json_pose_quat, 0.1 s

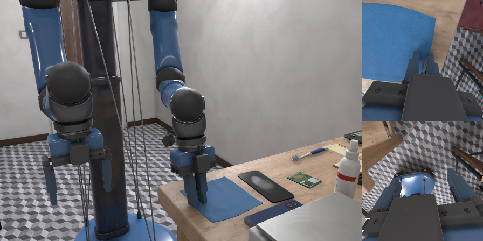R 601 -217 957, 0 0 -100, 0 -100 0, 94. L 659 28 895, 17 3 -98, 2 -100 -3, 16. Camera 1148 -282 1267, -84 46 -30, 48 88 0
{"right": {"position": [0.601, -0.217, 0.957], "rotation": [0.001, 1.000, 0.000, 0.000], "gripper": 0.094}, "left": {"position": [0.659, 0.028, 0.895], "rotation": [0.015, -0.996, -0.007, -0.087], "gripper": 0.016}}

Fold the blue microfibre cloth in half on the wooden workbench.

{"left": {"position": [0.659, 0.032, 0.892], "rotation": [0.014, -0.996, -0.006, -0.086], "gripper": 0.014}}
